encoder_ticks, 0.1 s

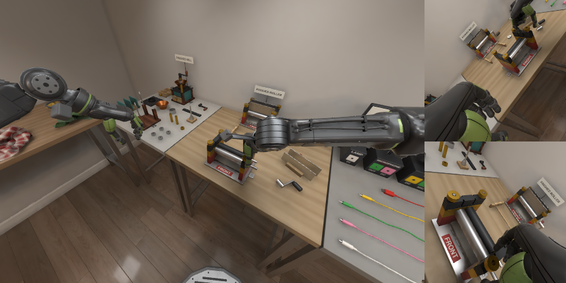R joints 108 35 -109 118 60 -72 91, 475 -89 144, 0 1 -100, 100 0 0, 33, tips 15 14 125, 15 79 125, 6 44 72, -10 41 63, -22 39 58. L joints 107 75 -92 104 111 -68 -21, 451 307 232, -1 0 -100, -64 77 0, 30, tips 15 -24 125, 21 -69 126, 4 -69 126, -13 -69 122, -27 -71 109. Torso joints 435. Base. Camera 106 8 550, 74 6 -67, 8 -100 0
3271,2444,810,3396,2736,1227,3086,33,15,14,125,15,79,125,6,44,72,-10,41,63,-22,39,58,3262,2903,1002,3233,3310,1274,1805,30,15,-24,125,21,-69,126,4,-69,126,-13,-69,122,-27,-71,109,435,0,0,2048

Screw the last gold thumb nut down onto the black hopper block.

3275,2453,808,3407,2735,1221,3084,32,15,14,125,15,79,125,6,43,74,-10,41,65,-21,39,60,3262,2903,1002,3233,3310,1274,1805,30,15,-24,125,21,-70,126,4,-69,126,-13,-69,122,-27,-71,109,435,0,0,2048
